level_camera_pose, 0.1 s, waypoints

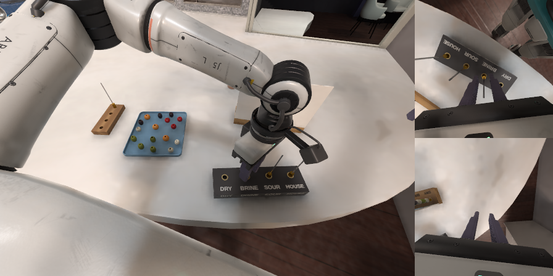R 552 267 287, 0 100 0, 83 0 -55, 30. L 114 384 196, 1 100 0, -76 1 -65, 32. Base. Head 20 51. Camera 444, 0 77 63, 100 0 0
R638567322500600500583500445030 L529596299501600500424501435032 B500500500 E500500

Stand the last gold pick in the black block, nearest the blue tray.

R638567322500600500583500444030 L528581299500600500423500436032 E497499
